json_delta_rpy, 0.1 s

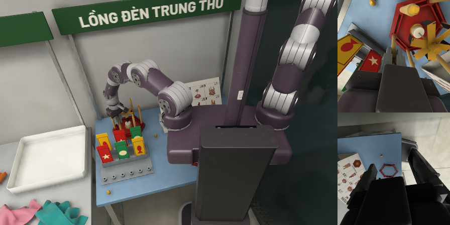R 260 -310 384, 0 0 -100, -93 -38 0, 94. L 380 551 144, 0 0 -100, 76 -65 0, 13. Base. Camera -590 164 1140, 72 6 -69, 4 -100 -5

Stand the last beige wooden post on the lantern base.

{"left": {"grip": 0.34}}
